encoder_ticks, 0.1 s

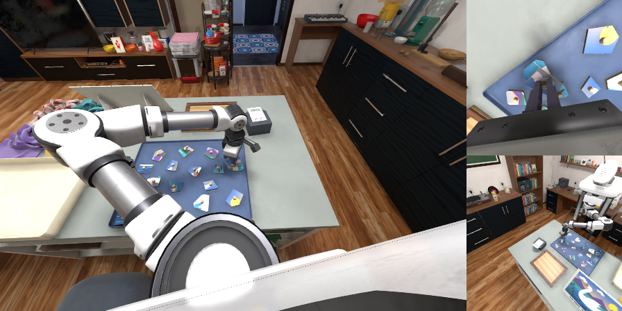R joints -47 104 99 126 83 74 44, 614 -101 73, 0 0 -100, -86 51 0, 10. Torso joints 627. Base. Camera 242 -16 610, 59 -13 -80, -21 -98 0
1516,3234,3178,3484,2997,2892,2543,10,627,0,0,2048

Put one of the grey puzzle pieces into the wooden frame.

1544,3235,3189,3416,2983,2890,2371,0,627,0,0,2048
